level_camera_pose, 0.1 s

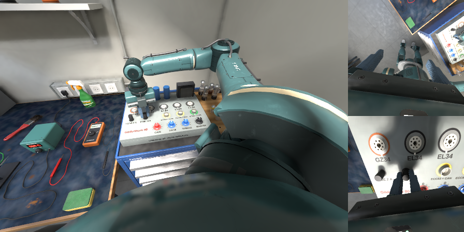R -136 371 391, 0 100 0, 94 0 35, 17. L -343 -36 25, 0 100 0, 65 0 76, 110. Base. Head -49 44. Camera 454, 0 70 71, 100 0 0
R466593348500600500594500535017 L414491256500600500565500576110 B500500500 E500500

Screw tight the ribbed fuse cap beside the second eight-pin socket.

R466593347500600500599500488013 E501500
